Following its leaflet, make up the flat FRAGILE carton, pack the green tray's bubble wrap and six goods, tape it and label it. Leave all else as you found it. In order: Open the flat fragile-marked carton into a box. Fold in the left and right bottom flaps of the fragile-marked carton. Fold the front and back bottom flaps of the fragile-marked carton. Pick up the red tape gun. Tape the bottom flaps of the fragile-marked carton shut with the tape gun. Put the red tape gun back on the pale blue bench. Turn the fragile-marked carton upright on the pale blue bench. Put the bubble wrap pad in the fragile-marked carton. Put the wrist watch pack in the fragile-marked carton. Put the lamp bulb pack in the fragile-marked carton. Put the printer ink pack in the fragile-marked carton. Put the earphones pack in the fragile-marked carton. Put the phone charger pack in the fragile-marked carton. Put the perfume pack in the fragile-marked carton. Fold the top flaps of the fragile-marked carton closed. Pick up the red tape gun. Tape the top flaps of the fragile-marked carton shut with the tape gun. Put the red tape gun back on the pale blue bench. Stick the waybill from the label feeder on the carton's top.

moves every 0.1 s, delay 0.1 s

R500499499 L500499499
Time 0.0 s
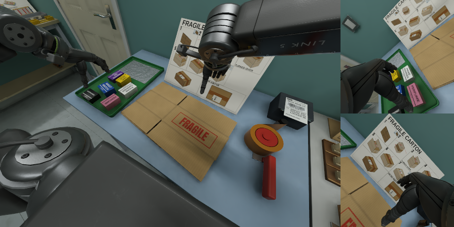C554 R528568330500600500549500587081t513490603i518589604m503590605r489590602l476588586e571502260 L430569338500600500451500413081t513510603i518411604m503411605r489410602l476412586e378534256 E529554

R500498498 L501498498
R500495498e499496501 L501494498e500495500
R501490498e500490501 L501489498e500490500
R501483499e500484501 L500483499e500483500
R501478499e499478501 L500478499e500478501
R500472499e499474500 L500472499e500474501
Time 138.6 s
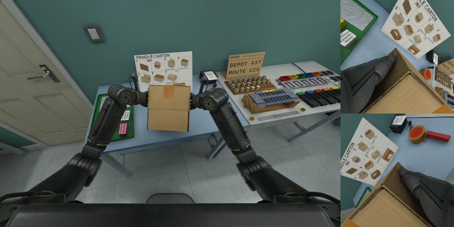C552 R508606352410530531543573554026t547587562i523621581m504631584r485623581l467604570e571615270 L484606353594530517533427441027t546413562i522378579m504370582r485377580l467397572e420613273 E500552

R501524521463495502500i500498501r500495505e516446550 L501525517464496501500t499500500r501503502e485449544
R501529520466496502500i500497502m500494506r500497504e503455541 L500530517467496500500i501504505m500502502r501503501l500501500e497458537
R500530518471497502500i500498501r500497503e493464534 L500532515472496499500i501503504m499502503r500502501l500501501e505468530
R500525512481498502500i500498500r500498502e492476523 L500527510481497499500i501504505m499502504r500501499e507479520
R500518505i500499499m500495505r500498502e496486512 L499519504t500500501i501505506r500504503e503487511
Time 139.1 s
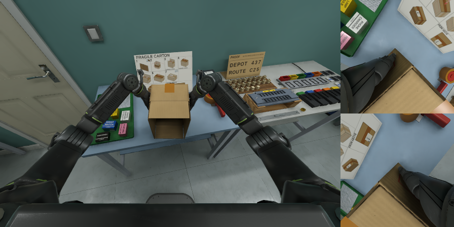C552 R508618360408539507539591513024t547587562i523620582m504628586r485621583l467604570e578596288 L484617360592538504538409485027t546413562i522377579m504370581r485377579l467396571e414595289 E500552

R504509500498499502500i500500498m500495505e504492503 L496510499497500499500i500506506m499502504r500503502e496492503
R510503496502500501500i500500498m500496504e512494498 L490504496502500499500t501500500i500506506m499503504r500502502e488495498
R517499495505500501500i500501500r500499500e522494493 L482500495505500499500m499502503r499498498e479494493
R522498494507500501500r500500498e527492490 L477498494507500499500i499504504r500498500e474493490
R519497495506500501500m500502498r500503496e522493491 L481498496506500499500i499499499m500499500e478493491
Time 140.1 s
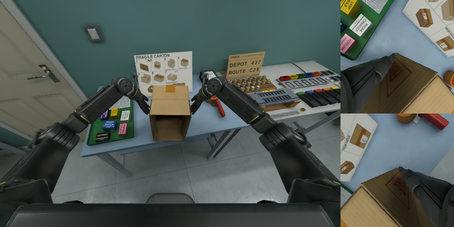C552 R515621359407537507538591515024t547587562i523620581m504628587r486619586l467604570e586590287 L477621360593537506537409484025t547413562i523380582m503371586r485378581l467397571e405589288 E500552

R500500497503500500500m500502497 L500500498503500500500
R500506491516500500500 L499506491516500500500
R500512484531500499500 L500512484531499500500
R500517477543500499500m500502497 L500517477543499500500
R499517472549500500500 L501517472549500500500
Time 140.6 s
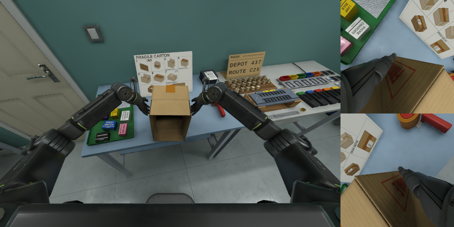C552 R516624357408536515539586533024t547587562i523620581m504627588r486619586l467604570e590592282 L476624357593536513538414466025t547413562i523380581m503371586r485378582l467397571e402592283 E500552

R498518471551499501500 L501517471551501499500
R498518471552499501500m500502497 L502518471551501499500
R498518472552499501500 L503518472552501499500
R498519472552499501500 L503519472552501499500
R498520472551499500500 L501521472551500499500
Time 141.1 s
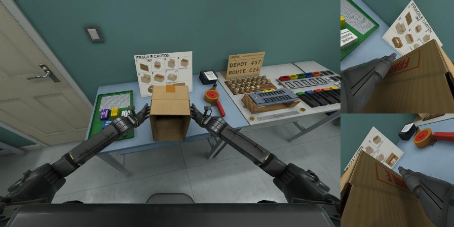C552 R515630349408518534538544581024t547587562i523620581m504627589r486619585l467604570e595607260 L477630349593518532537456418025t547413562i523380581m503371586r485378582l467397571e397606260 E500552

R498523473548500499500 L501523473548499500500
R493522477538501499500 L506521477537499500500
R487518483526502500500 L513517483525498500500
R483512491 L518511491514499500500
R482506496 L519505496
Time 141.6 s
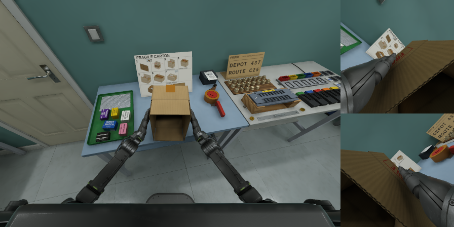C552 R512636341407498537538495593024t547587562i523620581m504627589r486619585l467604570e574624238 L480636342593498536536505407025t547413562i523380581m503371586r485378582l467397571e416623239 E500552

R486497498 L514497498
R492487499499500500500 L508488499499499500500
R497476502492499500500r499502497 L504477500491499500500r500501501
R498468504483497500500r500502497 L503468502482498499500i500501501
R499464507474496500500m501501498 L503464504474498499500m501502502
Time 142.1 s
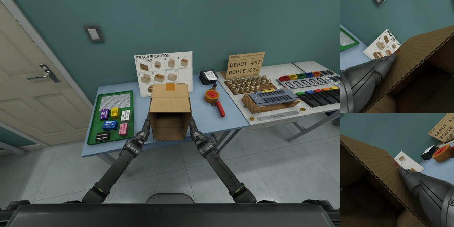C552 R508634341408498539539494592025t547587562i523620581m503629586r485620584l467604570e569626236 L483634341593498538538506408026t547413562i522379580m503369584r485377580l467396571e421625237 E500552

R499465509468495500500m501501498r500502497 L503465506469497499500i500501502
R500470511465495499500m501500498r500501497 L503469507465497499500m501503502r501502503e466479540
R500475512464495498500i500499501m501497502r500501497e551445568 L503474508464497498500m501503503r501503503e473478546
R500481514463494497500m501500499r500501497e538443567 L502479509464498498500i500501501r501502502
R500486516463494496500m501497502r500500497e525445563 L502485511464498498500i500501502m501503504
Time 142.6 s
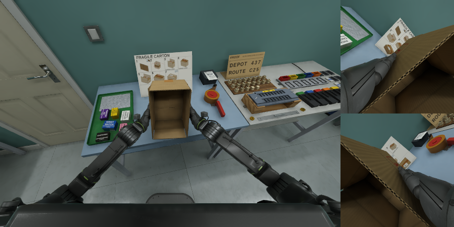C552 R508622345406512532534532588025t547587562i523621581m503629585r485622582l467604570e590613254 L484622344590513541543468416026t547413562i522378580m504370583r485377580l467396571e409619247 E500552

R500492518463494496500i499499502m501499498e511451558 L502490513463498497500i501501501m501502502r501503504
R500496519463494496500m501498499 L501496515463498497500m500503503r501504504
R499502521463494496500m501499498r500498501 L501502516463497496500i500501501m500503504
R498507522464494496500i500498502m501499500r500499502 L500508518464497496500m500501502r500503503
R496513524464495495500i500499502r500500502 L499514519464497495500m500502503r500503503e512480543
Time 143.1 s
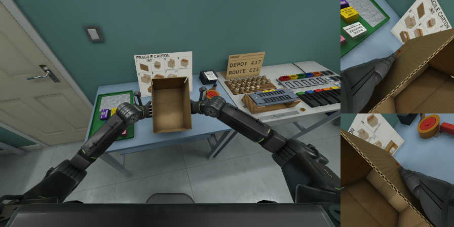C552 R508621353406530514532573561026t547587562i522622580m504629582r485621580l467604570e595595276 L484620351589529535544427448024t547413562i522380583m504371585r485379582l467397571e409612265 E500552

R495519524465495495500i500498502m500499503 L499520520464498495500r500503504e509474543
R494526524466495495500i500497504r500499502 L498527520465497495500e507471542
R493530522468495495500i500496505m499499503 L497530519468497495500i501500498r501502503e509471538
R494527515476496497500m499499503r500500501 L497527514476497496500i501500498r501502502e508478528
R495521508484497498500r500499502e463491521 L498520508485498497500i501500498e507484519
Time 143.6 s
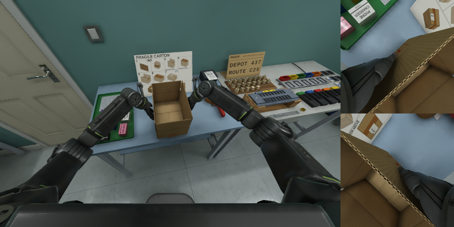C552 R508629362407538494535590527026t547588562i522622580m504630583r485623580l467604570e579589292 L483629358590537523541410486024t547413562i522380583m504371586r485379583l467397571e413603281 E500552

R498512502i500496505m499498503r500498503e479492512 L498512503492499498500i501500498r500501501e502490511
R503505500m499498504e491493507 L496505499i501499497m500502502e497492506
R512500501i500495505m499497504r500498503e500494503 L488500497i501498496r500502502e491493501
R520495502i500494506m499497504e507493501 L480494495i500497495e482489498
R524480502501500501500i500499500m500499501r500500499e518485500 L476479494502500500500i500497496m500501500r500500499e474483497
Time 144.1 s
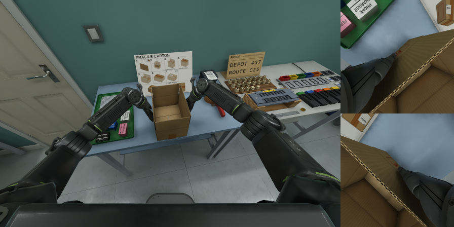C552 R509634365408538486536592515023t547587562i522618585m503628587r485621583l467604570e571586297 L481635360590538520539408499024t547413562i523380583m504373587r485380584l467397571e412598285 E500552

R523461501503501501500i500503496m500501499r500500499e527478499 L477461493504500501500i500499498m500499498r500498498e469474499
R519440499506500501500i500504496r500500499e534466499 L482440492506500501500m500498498e466463502
R517425496507500501500r500499500e536456499 L486425491507500501500e465453505
R515416495508500501500i500501499m501501499r500503496e534451499 L488416490507501501500e468446507
R514412494508500502500m501500499e530449497 L489412490507501501500i500498497e470440506
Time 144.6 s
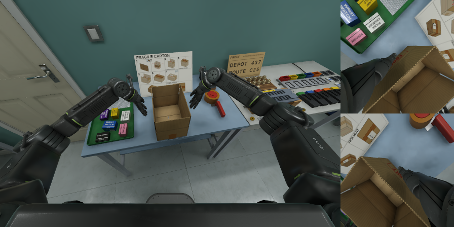C552 R517615365408538489535591521025t547587562i522620582m503629586r486617587l467604570e583576297 L473615358590537523540408493024t547413562i523381583m504371586r485378582l467397571e400588284 E500552

R513410495508499502500e525447496 L489410491508501501500e475439504
R512414495508499502500e519451495 L489414491508500501500e480442502
R509437496e511465497 L492437493506500501500e488458501
R505464496 L495464495
Rr500499500
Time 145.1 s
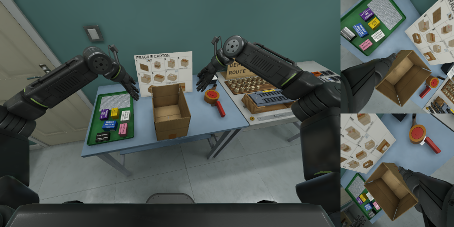C552 R521584364407537493534589530025t547587562i522620581m504629585r486619585l467604570e593556295 L469584355589536526541410484024t547413562i522381583m504371586r485378582l467397571e390565286 E500552

Rr499502497
hold
hold
R476509498500502496500 L524509505498500504500e519494519
R452520497499504492500r500503496 L547520513496500507500e538491535
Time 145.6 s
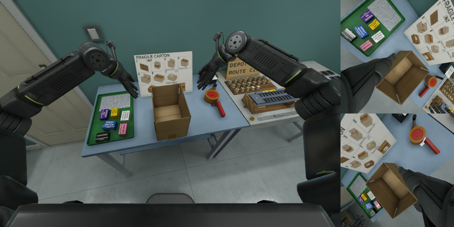C552 R521582364407537493533589530025t547587562i522620581m504629585r485619586l467604570e594555294 L469582355589536526541410484024t547413562i522381583m504371586r485378582l467397571e389563285 E500552

R433529497499505490500 L564529520495500510500e557486547
R431536498498505489500 L566536522495499511500e564491545
R447545498499504491500 L551545517496499509500e553502532
R469552498 L530552509498499507500
R496545498500501497500 L504545501
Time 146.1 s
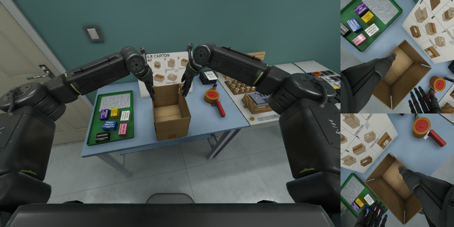C552 R500594364412548497545585526025t547587562i522620581m504629585r485619585l467604570e579555302 L489594361585548523551415489024t547413562i522381583m504371586r485378582l467397571e407560299 E500552

R517532501 L483533495
R531520503 L469521493
R536513504 L464513493
R531505504m499500500 L469505494
R522496502 L478495496m499497497
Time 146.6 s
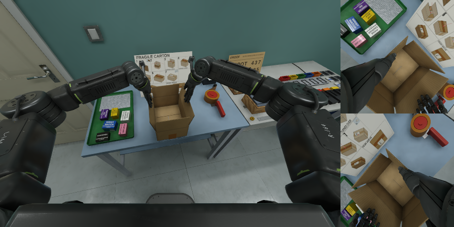C552 R506607365413550497547584526023t547587562i522620581m505626589r485619585l467604570e581562302 L483608361583550524554416490023t547413562i522381583m504374589r486379583l467397571e405565298 E500552

R509471501 L491471499
R500450499e500474503 L501450500m499497496e501472505
R496452497m500505495 L505453499m500497496r499498497e504470507
Rm500506494 L504469498e505479506
L503486498m500498498r500499499
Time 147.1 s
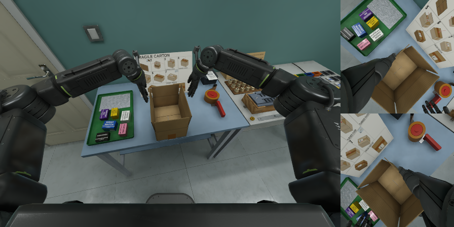C552 R508596366413550497548584526024t547587562i522620581m503628587r485619585l467604570e583556301 L481596361583550524554416490024t547413562i522381583m503372586r485379582l467397571e402559297 E500552

R499495499m500501499
Lr500500501
Rm500499501 Lm500501501
hold
Lr500499499
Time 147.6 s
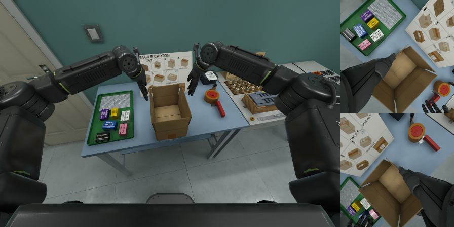C552 R508594366413550497548584526025t547587562i522620581m503629585r485619585l467604570e583555301 L481594361583551524554416490024t547413562i522381583m503371585r485378582l467397571e402557297 E500552

hold
R501499498 L501499498
hold
R500499498
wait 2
Lt503502501i500499499
Lt516516510i498506506m500505505r501501501
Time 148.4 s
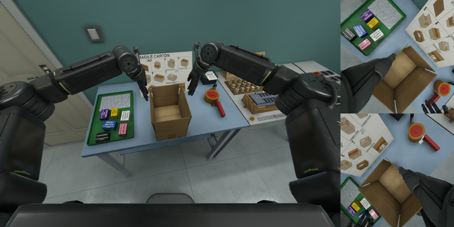C552 R508594365413550497548584526025t547587562i522620581m503629586r485619585l467604570e583555301 L481594361583551524554416490024t547413562i522381583m503372586r485377581l467397571e402557297 E500552

Lt518540525i497517515m500516513r502509509l501503503
Lt499563537i496524518m500529517r503517515l504505506
Lt463575533i497523514m500530513r503523516l507510510
Lt451560517r502519511l508511510
Lt465536502m500510501r502514506l505507506
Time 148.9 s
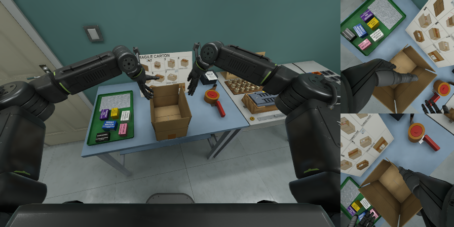C552 R508594365413550497548584526025t547587562i522620581m503629586r485619585l467604570e583555301 L481594361583551524554416490069t541487605i518408603m503404605r488398598l472404580e402557297 E500552

Lm500504500r501509503l502504503
Lt492506498l501503502
R513500495504496497500 L489504502502506504500
R536501488510487492500 L470513507507517512500t497500500
R558503481515479487500 L453522512511527519500
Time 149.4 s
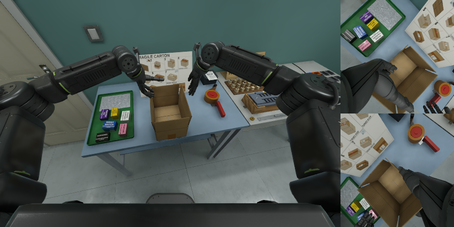C552 R509594365414550497548584527025t547587562i522620581m503629586r485619585l467604570e584554301 L481594361583551523555417489081t513511603i518411604m503410605r490410602l476413586e402557297 E500552

R571503477518474484500 L443527515513534523500
R576504475518471482500 L439530515514536525500
R577503474518470482500 L438530515515537526500
R577503475517470481500e543495458 L437531515515537526500t500490501i500505501m500506500r500506500l500505503e488502490
R576502475516470480500e538493457 L437531515515537526500t500485501i500511501m500512500r500511500l500510505
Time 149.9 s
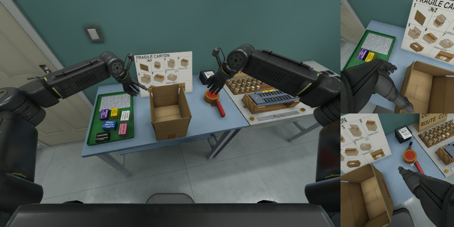C552 R538596356432571483547560564025t547587562i522620581m503629586r485619585l467604570e601554288 L457606367567574498562443446081t513510603i518411604m503410605r490410602l476414587e397559294 E500552

R576501476515469479500 L437531515515537526500t500493500i500512500m500513500r500512500l500505502
R576500476513469478500 L437531514515538526500t500495500i500505500m500506500r500505500l500504502
R576499476512469477500 L438531513516538526500m500501500r500505500
R576498476511469476500 L438532513516537526500t500489500i500504500m500502500r500503500
R576498476511469475500 L438532513516537526500t500498500i500503500r500502500
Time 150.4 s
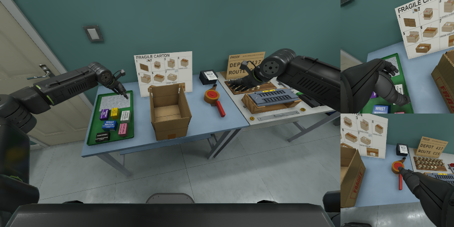C552 R570597347465591477528533590025t547587562i522620581m503629586r485619585l467604570e616552270 L431619373533594489537476410062t513497604i518422605m504422605r490424602l476423591e392560289 E500552

R576498476510469475500 L438532512516537527500t500493500i500504500m500503500e493510491
R563498480508474478500 L448527510513531523500t500504500i500500501
R541499486 L466517506509520515500i500499500
R519499493503492493500 Li500499500
R507500497501497497500 L493503500
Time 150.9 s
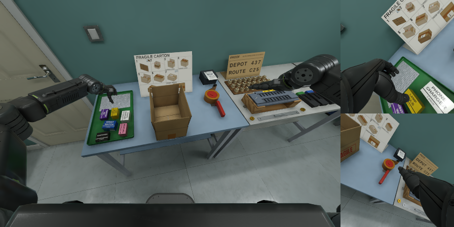C552 R596597340498598482502518598025t547587562i522620581m503629586r485619585l467604570e623552254 L410630378501600499501499400057t513495605i518425606m504426605r490425602l476423591e389564286 E500552

hold
hold
hold
B502499502
B510496506
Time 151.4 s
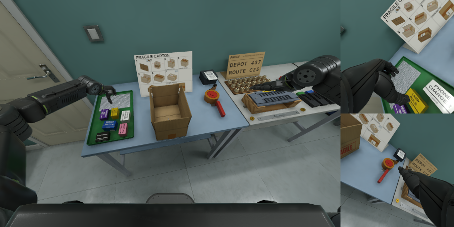C552 R597597339500599483501517599025t547587562i522620581m503629586r485619585l467604570e623552252 L409631378500600500499500400058t513496604i518425606m504426605r490425602l476423591e389564286 E500552

B521492512
R500501503 B531489518
B539486523
B545483527
B549482530
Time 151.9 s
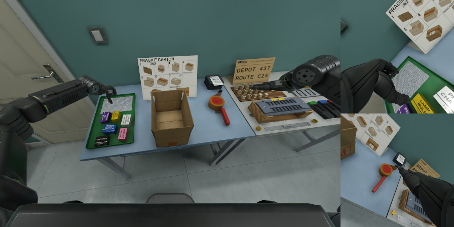C552 R597597340500599483501517599025t547587562i522620581m503629586r485619585l467604570e622552250 L409631379500600500499500400058t513496604i518425606m504426605r490425602l476423591e389565285 E500552

B550482530
B549482529
B546483528
B540486525
B532489519
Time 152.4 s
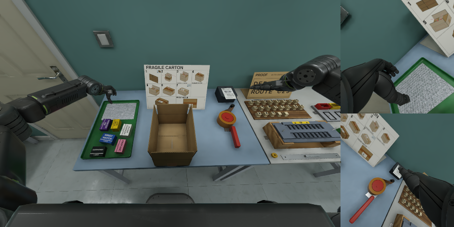C552 R597597339500598483501517598025t547587562i522620581m503629586r485619585l467604570e623551252 L409631378500600500499500400058t513496604i518425606m504426605r490425602l476423591e389564285 E500552

B522492513
B512495507
hold
hold
L500499498
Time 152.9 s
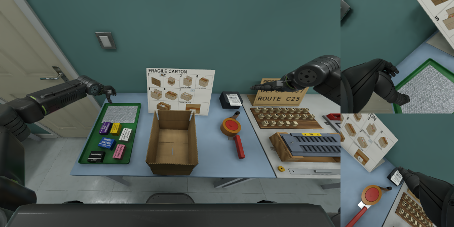C552 R597597338500598483501517598025t547587562i522620581m503629586r485619585l467604570e623551251 L409630378500600500499500400058t513496604i518425606m504426605r490425602l476423591e388564284 E500552

hold
hold
hold
hold
hold
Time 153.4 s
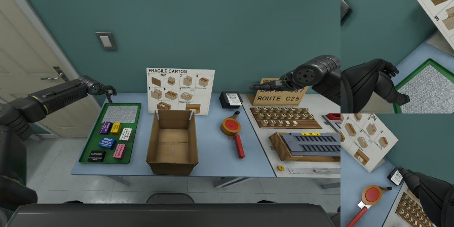C552 R597597339500598482501518598025t547587562i522620581m503629586r485619585l467604570e623551252 L409631378500600500499500400058t513496604i518425606m504426605r490425602l476423591e389564285 E500552

L499524496
L498550495
L498569494
L497572494
L498562494
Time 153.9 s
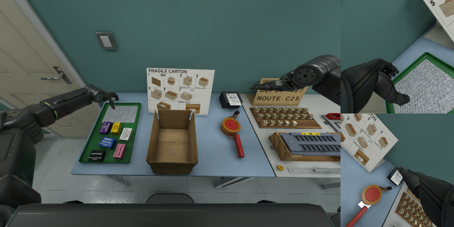C552 R597597339500599483501517599025t547587562i522620581m503629586r485619585l467604570e623552253 L409642378500600500499500400058t513496604i518425606m504426605r490425602l476423591e392570287 E500552

L499548495
L500537496
L500529498
L500520498
hold
